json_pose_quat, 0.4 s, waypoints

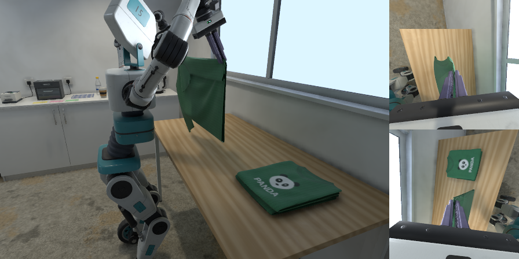R 390 -301 1303, 46 0 -89, -89 0 -46, 8. L 393 326 1304, 46 0 -89, 89 0 46, 7. Base. Camera -48 -1147 1338, 33 88 -34, 94 -35 0
{"right": {"position": [0.390, -0.301, 1.303], "rotation": [0.169, -0.687, 0.687, -0.170], "gripper": 0.008}, "left": {"position": [0.393, 0.326, 1.304], "rotation": [0.170, 0.687, 0.687, 0.167], "gripper": 0.007}, "base": [0.000, 0.000, 0.000]}

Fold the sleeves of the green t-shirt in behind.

{"right": {"position": [0.389, -0.302, 1.305], "rotation": [0.170, -0.686, 0.687, -0.172]}, "left": {"position": [0.393, 0.325, 1.306], "gripper": 0.008}}
